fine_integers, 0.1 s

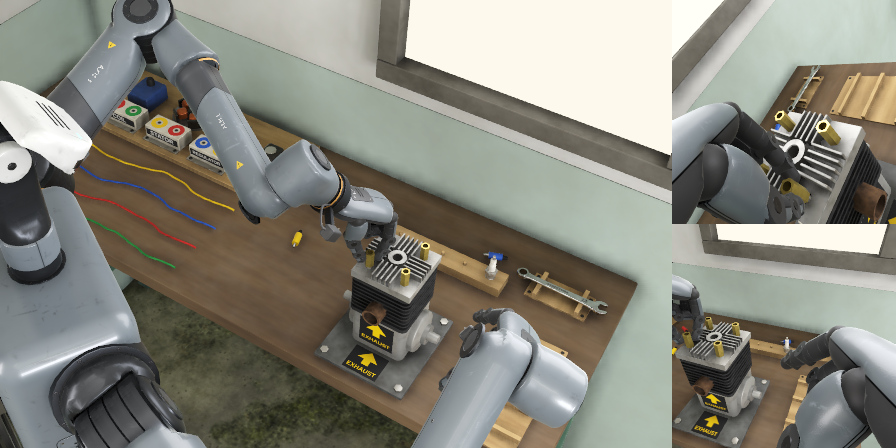R 514 -276 280, -27 49 -83, 88 48 0, 71, tips 16 -13 122, 29 105 124, 6 44 75, -13 40 66. L 521 -13 217, 1 -1 -100, -100 7 -1, 1, tips 17 -33 124, 24 -58 125, 6 -45 66, -13 -42 59. Base. Camera 13 -780 1219, 35 60 -72, 87 -48 2
51424,-27626,27990,-13245,-22324,-4070,7108,1639,-1319,12166,2897,10510,12381,560,4368,7486,-1311,4024,6628,52118,-1286,21700,-21440,22926,-207,128,1686,-3341,12372,2444,-5769,12496,560,-4468,6589,-1341,-4174,5855,0,0,0

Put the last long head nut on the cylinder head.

51446,-27642,27942,-13244,-22323,-4065,7071,1647,-1333,12210,2857,10526,12385,560,4370,7497,-1328,4022,6638,52258,-1284,21686,-17422,26239,-240,0,1786,-4341,12072,2344,-4969,12196,560,-4409,6548,-1341,-4274,5755,1,0,1
